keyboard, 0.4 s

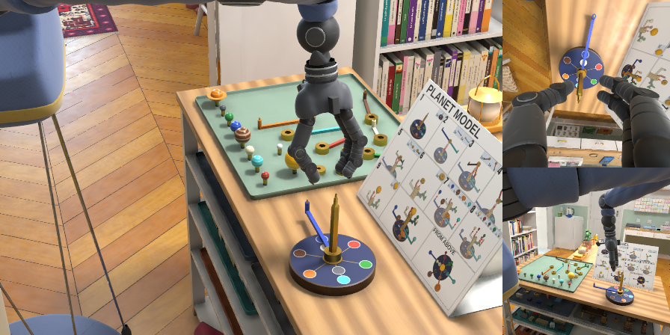R 142 853 1348, 10 98 -19, 92 -1 40, 42, tips 0 -33 177, 15 32 178, -15 31 178. Base. Camera 1047, 0 53 85, 100 1 0

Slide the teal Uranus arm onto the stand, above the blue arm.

> a12 f21 w89 i2 q25 j2
